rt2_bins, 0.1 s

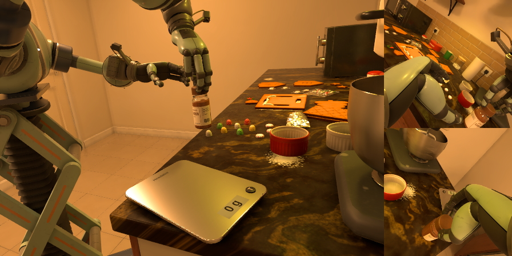R 498 -364 172, 0 0 -100, -9 -100 0, 30, tips 15 22 124, 25 67 126, 6 68 125, -10 41 58. L 481 -208 170, 24 -91 -33, -97 -22 -8, 76, tips 15 -1 125, 21 -92 126, 4 -93 125, -12 -93 122. Camera 269 -941 281, 31 89 -33, 93 -36 -9

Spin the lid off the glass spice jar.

0 129 139 128 128 128 113 215 128 128 128 128 128 128 128 128 128 128 128 128 130 120 122 121 127 129 50 128 128 128 128 128 128 128 128 128 128 128 128
